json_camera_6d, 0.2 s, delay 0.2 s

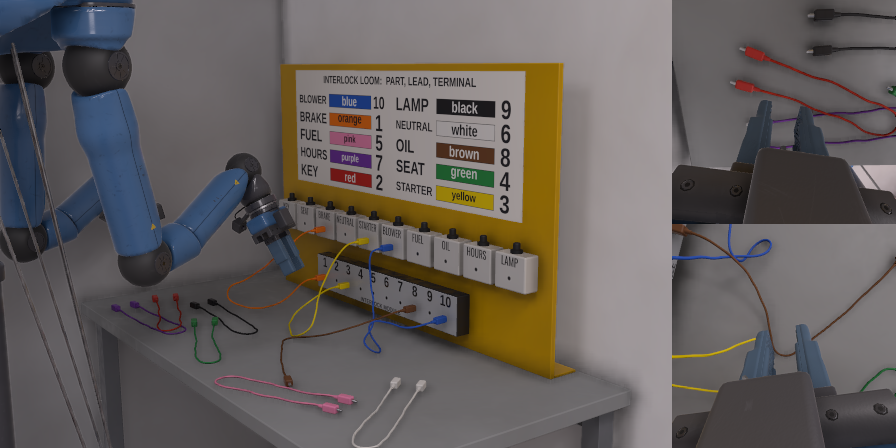R -91 88 1861, 46 89 -3, -47 21 -86, 24. L -436 71 2179, 25 93 28, 41 16 -90, 24. Base. Camera 596, -2 -98 -18
{"right": {"position": [-0.091, 0.088, 1.861], "rotation": [0.757, -0.407, -0.512, -0.468, 0.209, -0.859], "gripper": 0.024}, "left": {"position": [-0.436, 0.071, 2.179], "rotation": [0.879, -0.335, 0.339, 0.407, 0.160, -0.899], "gripper": 0.024}, "base": [0.000, 0.000, 0.000]}

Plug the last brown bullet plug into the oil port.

{"right": {"position": [-0.089, 0.140, 1.752], "rotation": [0.484, -0.349, -0.803, -0.794, 0.210, -0.570], "gripper": 0.024}, "left": {"position": [-0.436, 0.071, 2.179], "rotation": [0.879, -0.335, 0.339, 0.407, 0.160, -0.899], "gripper": 0.024}, "base": [0.000, 0.000, 0.000]}
